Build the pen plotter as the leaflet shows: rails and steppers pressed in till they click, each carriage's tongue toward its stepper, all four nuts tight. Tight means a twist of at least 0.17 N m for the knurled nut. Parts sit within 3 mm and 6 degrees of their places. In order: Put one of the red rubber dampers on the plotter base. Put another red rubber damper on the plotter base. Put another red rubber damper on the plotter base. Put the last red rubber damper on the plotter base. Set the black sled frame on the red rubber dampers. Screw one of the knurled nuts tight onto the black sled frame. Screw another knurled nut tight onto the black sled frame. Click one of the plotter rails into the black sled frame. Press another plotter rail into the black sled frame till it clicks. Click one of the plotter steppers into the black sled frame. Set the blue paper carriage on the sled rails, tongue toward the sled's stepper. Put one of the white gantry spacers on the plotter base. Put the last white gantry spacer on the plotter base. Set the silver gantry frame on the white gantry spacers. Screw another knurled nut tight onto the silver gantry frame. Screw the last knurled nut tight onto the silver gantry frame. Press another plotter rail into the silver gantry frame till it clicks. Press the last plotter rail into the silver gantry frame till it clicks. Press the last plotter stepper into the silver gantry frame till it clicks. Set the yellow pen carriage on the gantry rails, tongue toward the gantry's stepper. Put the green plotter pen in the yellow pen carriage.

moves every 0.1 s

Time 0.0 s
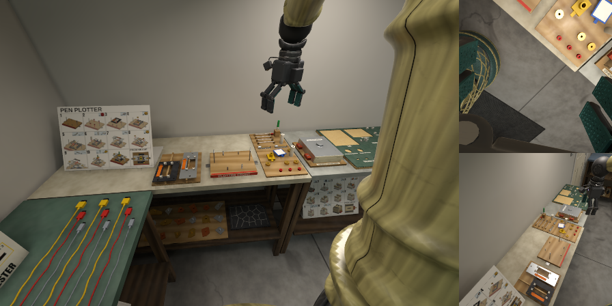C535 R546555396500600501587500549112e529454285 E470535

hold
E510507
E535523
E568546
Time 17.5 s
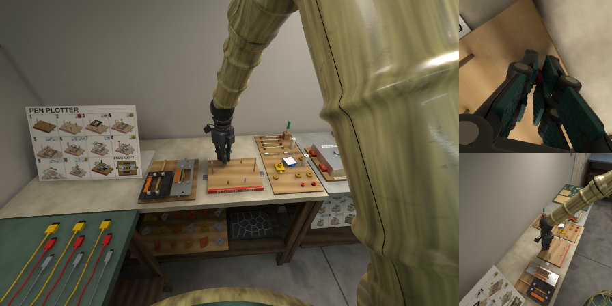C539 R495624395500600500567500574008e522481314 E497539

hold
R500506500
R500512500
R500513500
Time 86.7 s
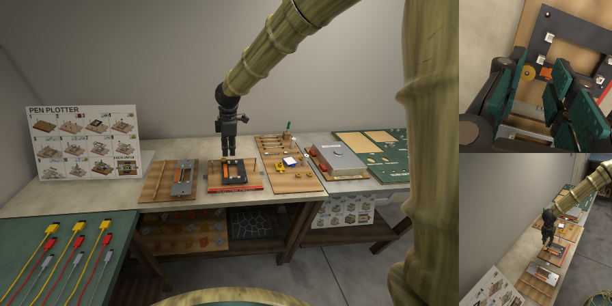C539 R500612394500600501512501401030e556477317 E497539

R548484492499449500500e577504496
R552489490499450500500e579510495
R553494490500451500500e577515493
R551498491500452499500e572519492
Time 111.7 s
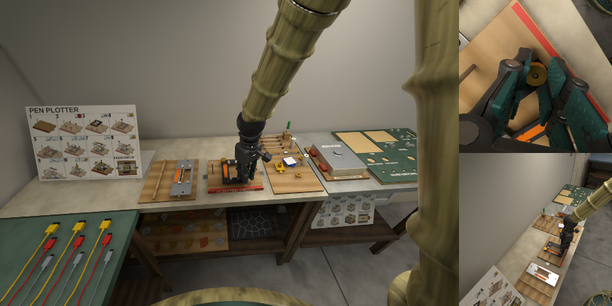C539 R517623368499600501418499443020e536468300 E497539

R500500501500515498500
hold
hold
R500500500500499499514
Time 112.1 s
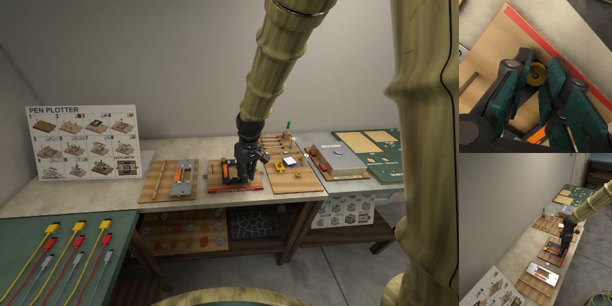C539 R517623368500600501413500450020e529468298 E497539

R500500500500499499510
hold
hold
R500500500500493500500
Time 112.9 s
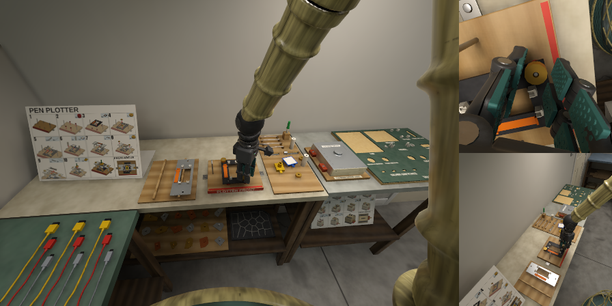C539 R517622368500600501462501407030e541468301 E497539

R500500500500449500500e543505514
R499500500500448500500
R500500500500448500500
R500500500499448500500e544512515
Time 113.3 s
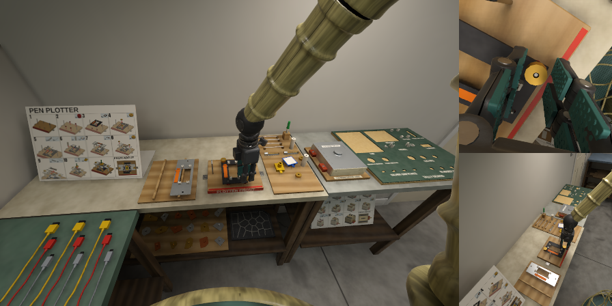C539 R517622368500600501539501408030e559470307 E497539

R500500500499448500500
R500500500500448500500e545516516
R500500499500449500500
R499500500500449500500e542521515
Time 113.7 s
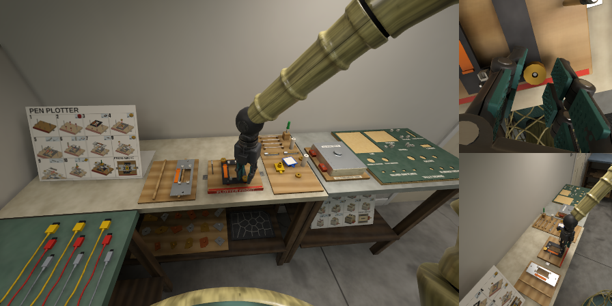C539 R517623368500600500589500454030e578477313 E497539

R499501500500449500500
R500501500500448500500
R500501500500448500500e537526515
R499501500499455500500
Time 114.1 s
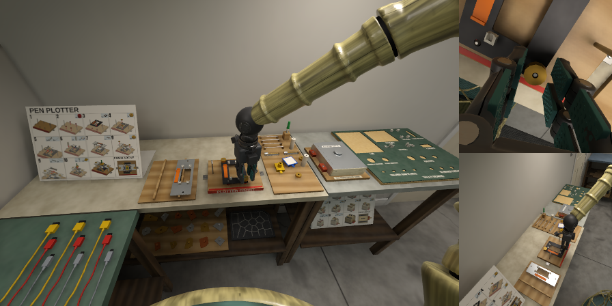C539 R517623368500600501593499538030e594487319 E497539

R500502500499474500500
hold
hold
hold
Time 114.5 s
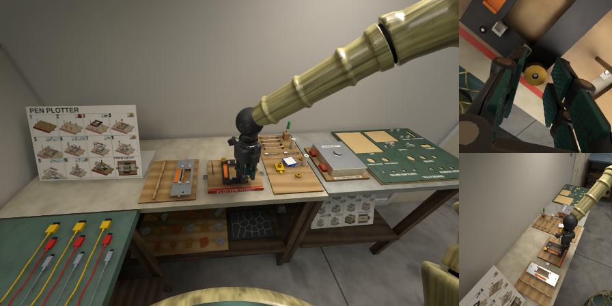C539 R517623368500600500586500551030e598491321 E497539

hold
R500500500500500500470
hold
hold
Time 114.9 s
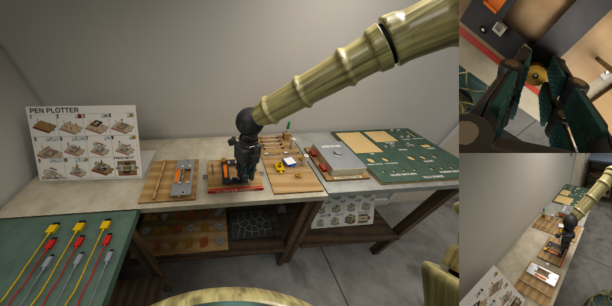C539 R517623367500600500586500551020e598491321 E497539

hold
R500500500500507500500
R500500500500526500500e485488494
R500500500500543500500
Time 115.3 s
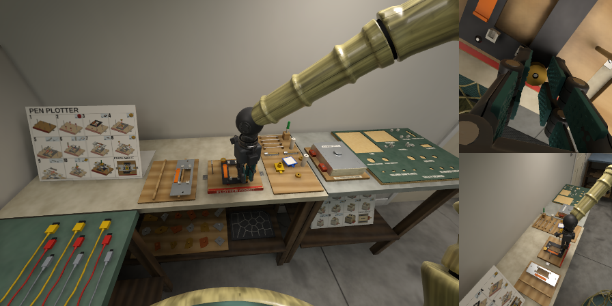C539 R517623368500600500596500527020e596489320 E497539

R500500500500550499500e467477487
R500500500500552499500
R500500500500551499500e460477486
R500500500500551499500
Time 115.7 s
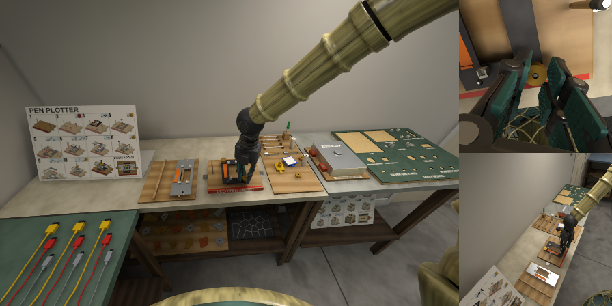C539 R517623368499600500588501452020e581479315 E497539

R500500500500551499500e456480486
R500500500500551498500e455483486
R500500500500551498500
R500500500500548499500e457489486
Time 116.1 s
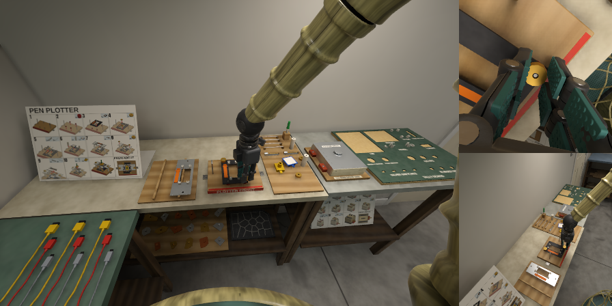C539 R517623368500600500530500405020e563472309 E497539

R500500500500538499500
R500500500500527499500
R500500500500514499500
hold
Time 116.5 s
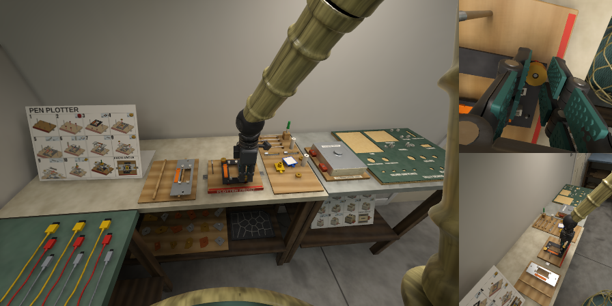C539 R517623368500600500499500400021e553469305 E497539

hold
R500500500501512500500e492499498
R500500500501521500500
R500500501500516499500
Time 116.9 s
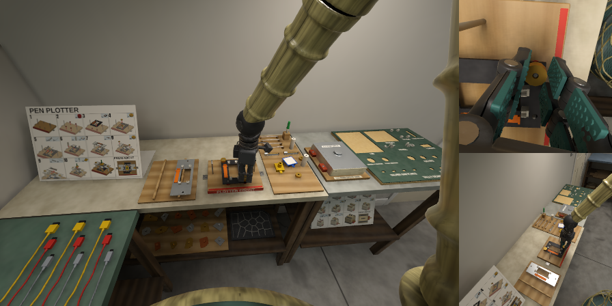C539 R517623368500600501481501402022e550469304 E497539

hold
hold
R500500500500501500515
R500500500500501500508
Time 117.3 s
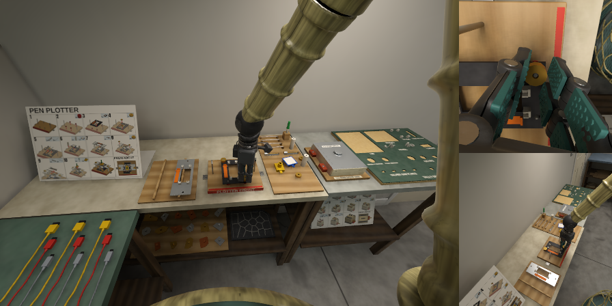C539 R517623368501600500479500402022e548469304 E497539

hold
hold
R500499500
R500495500
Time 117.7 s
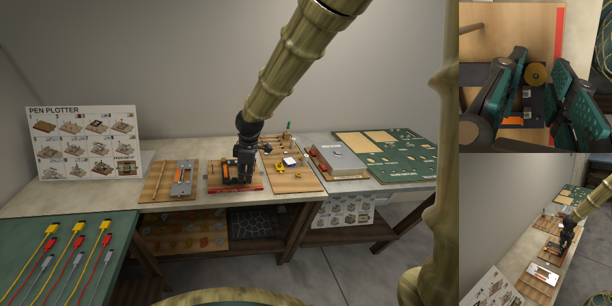C539 R517623368501600500478500402030e548469304 E497539

R500491500
R500493500
hold
hold
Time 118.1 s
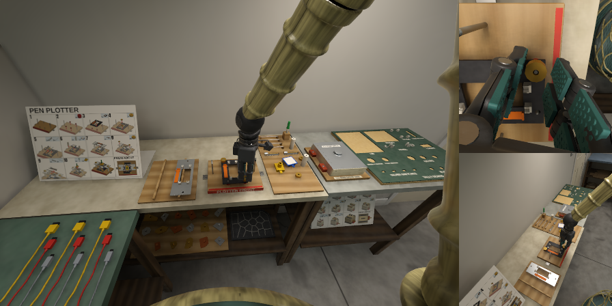C539 R517621368501600500478500402030e548468302 E497539

hold
hold
R500492500500500500482
R501482502500499500500
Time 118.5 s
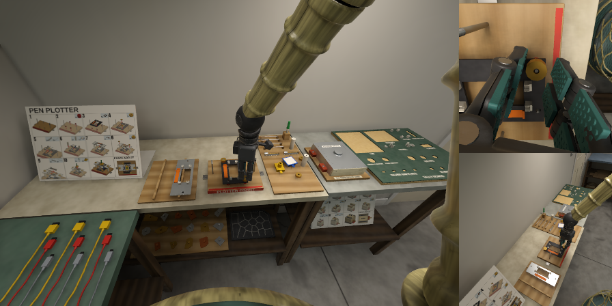C539 R517619368501600500478500402025e549467301 E497539

R506469509500497500500e519492486
R513462520500495500500e528493488
R524467535500494500500e532500500
R532476547500493500500
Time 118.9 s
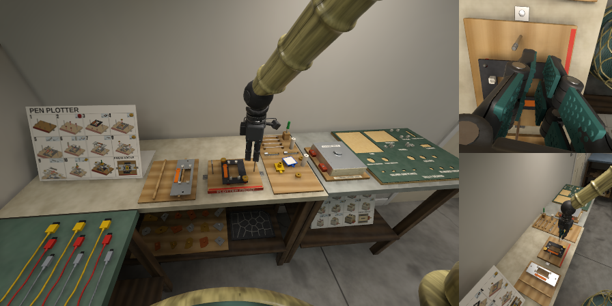C539 R525604379500600501486501401012e559465298 E497539

R535486553500494500500
R535494554500494500500e527519527
R534499551500494500500e526522529
R532504549501494500500e523523529
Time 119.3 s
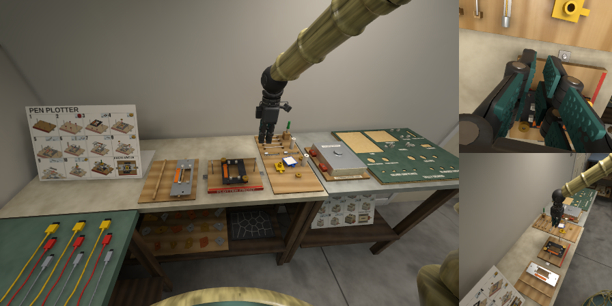C539 R540601401499600500495500400012e572472308 E497539

R531509547501494499500e519525530
R530515546501494499500
R527523541501494500500
R523530534501495500500
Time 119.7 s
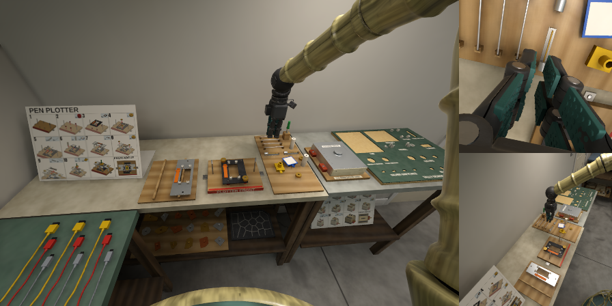C539 R552609419499600500504500400012e580484321 E497539

R516534523501496499500
R509535514
R503527507501499500500e502516514
R500517502e503510508
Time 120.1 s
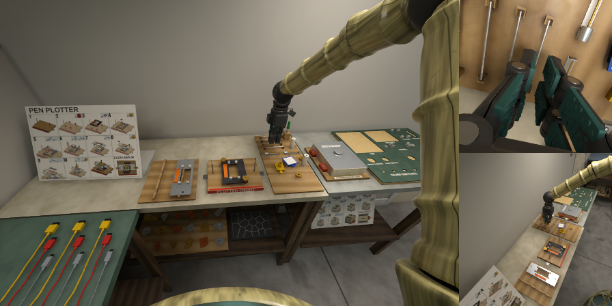C539 R556622425500600500507500400012e581494330 E497539

R500508500
R499502499
hold
hold
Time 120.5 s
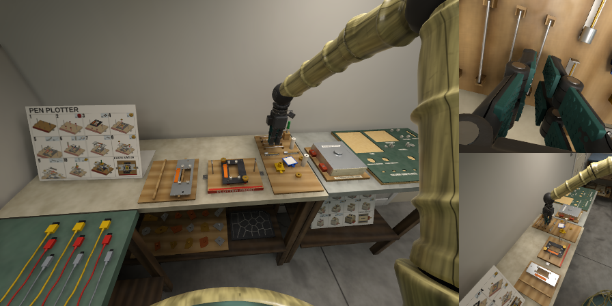C539 R556623425500600501507501400012e581495331 E497539

R500508500
R499515500
R499517500
R499514499
